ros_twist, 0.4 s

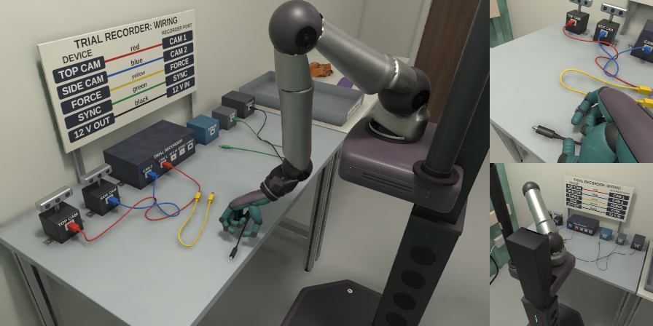R 323 310 828, -10 44 -89, 97 23 0, 10, tips 17 29 106, 17 65 108, 6 43 74, -10 40 66, -22 39 59. Base. Camera -41 916 1502, 42 -73 -54, -85 -52 3

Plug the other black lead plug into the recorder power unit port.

twist: {linear: {x: -0.014, y: 0.061, z: -0.028}, angular: {x: 0.00, y: 0.00, z: 0.00}}
gripper: {position: 0.010}
thumb: {thumb_x: 0.000, thumb_y: 0.000, thumb_z: 0.000}
index: {index_x: 0.000, index_y: 0.000, index_z: 0.000}
middle: {middle_x: 0.000, middle_y: 0.000, middle_z: 0.000}
ring: {ring_x: 0.000, ring_y: 0.000, ring_z: 0.000}
little: {little_x: 0.000, little_y: 0.000, little_z: 0.000}
cmd_vel: {linear: {x: 0.000, y: 0.000}, angular: {z: 0.000}}
